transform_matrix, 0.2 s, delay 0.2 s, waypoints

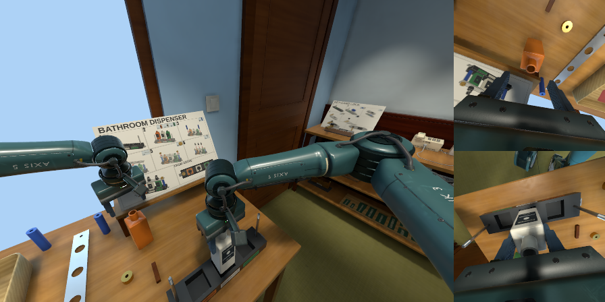R 369 -24 149, 1 -1 -100, -52 85 -1, 52. L 498 261 182, 19 16 -97, -68 73 -1, 78. Base. Camera 120 -10 545, 88 -9 -46, -11 -99 0
right matrix: -0.855 -0.519 0.009 0.369 -0.519 0.855 -0.006 -0.024 -0.005 -0.010 -1.000 0.149; gripper: 0.052
left matrix: -0.707 -0.681 0.191 0.498 -0.662 0.732 0.158 0.261 -0.248 -0.015 -0.969 0.182; gripper: 0.078
base: 0.000 0.000 0.000

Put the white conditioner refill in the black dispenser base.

right matrix: -0.859 -0.512 0.010 0.371 -0.512 0.859 -0.004 -0.025 -0.007 -0.009 -1.000 0.139; gripper: 0.042
left matrix: -0.707 -0.681 0.191 0.498 -0.662 0.732 0.158 0.261 -0.248 -0.015 -0.969 0.183
base: 0.000 0.000 -0.001
